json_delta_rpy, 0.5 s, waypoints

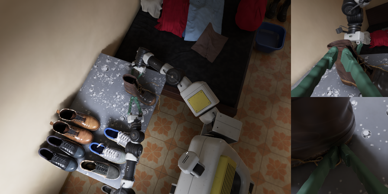R 767 -495 50, 15 55 -82, 97 -26 0, 2. L 667 -307 219, 47 -88 3, -75 -42 -50, 7. Camera 352 135 1540, 17 -34 -93, -93 -38 -4

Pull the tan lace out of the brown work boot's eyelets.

{"right": {"position": {"x": 1.6, "y": 26.7, "z": -0.5}, "rotation": {"roll": 0.1, "pitch": 0.1, "yaw": 0.0}, "grip": 0.00}, "left": {"position": {"x": -0.1, "y": 0.0, "z": -0.3}, "rotation": {"roll": -0.1, "pitch": 0.4, "yaw": 0.0}, "grip": 0.07}}
